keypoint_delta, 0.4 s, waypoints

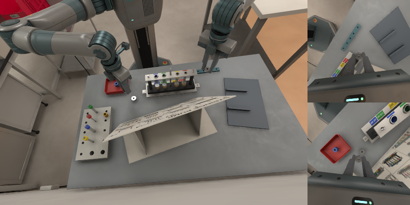R -195 560 372, 0 100 0, 72 0 -70, 26. L 199 541 451, 0 100 0, 76 0 -65, 27. Camera 659, -9 88 46, 99 10 0

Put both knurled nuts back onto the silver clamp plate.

R555446521513500467487500535 L474454493484499534515500465
